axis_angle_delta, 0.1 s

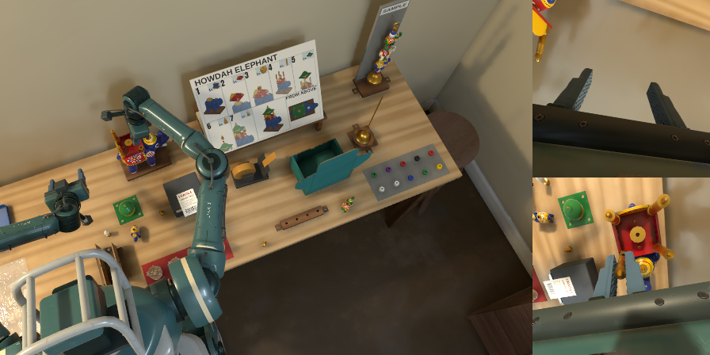R 600 -217 989, 0 27 -96, 100 -3 0, 12. L 553 15 1009, 84 -4 -54, 4 100 -2, 76. Base. Camera -172 -271 2325, 32 -18 -93, -45 -89 2

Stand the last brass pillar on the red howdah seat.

right position: 0.0 -0.1 -1.2; gripper: 0.7
left position: 0.0 0.0 0.0
